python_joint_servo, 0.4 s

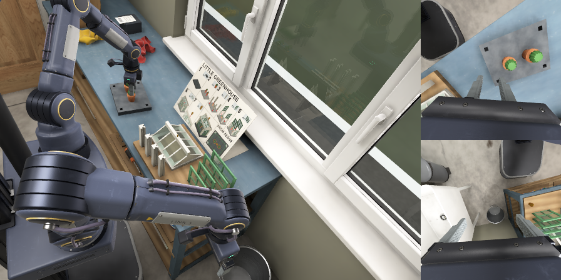R joints 2 4 -20 104 -19 66 -15, 361 -391 1106, 0 0 -100, 0 100 0, 110. L joints 44 33 7 98 -31 41 -45, 386 483 904, 0 1 -100, 46 89 1, 36. Torso joints 589. Base. Camera 141 -576 1845, 38 53 -76, 90 -42 16
right.servo_j([0.030, 0.072, -0.349, 1.808, -0.331, 1.154, -0.259])
right.gripper.move(0.110)
left.servo_j([0.775, 0.569, 0.119, 1.705, -0.537, 0.710, -0.777])
left.gripper.move(0.036)
torso.move(0.589)
base.move(0.000, 0.000, 0.000)

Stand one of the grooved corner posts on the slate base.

right.servo_j([0.030, 0.071, -0.349, 1.807, -0.330, 1.156, -0.260])
left.servo_j([0.558, 0.453, 0.069, 1.948, -0.581, 0.649, -0.289])
